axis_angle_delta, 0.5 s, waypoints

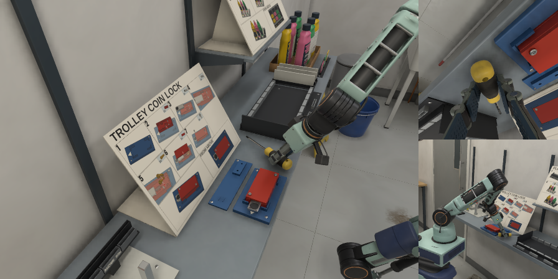R 467 -206 35, 32 -38 -87, 77 64 0, 32. Camera 585 472 615, 11 -78 -61, -99 -12 -3

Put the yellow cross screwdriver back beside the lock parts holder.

position: 0.0 -0.3 -0.8; rotation: -0.37 -0.82 -0.43 0.1; gripper: 0.0
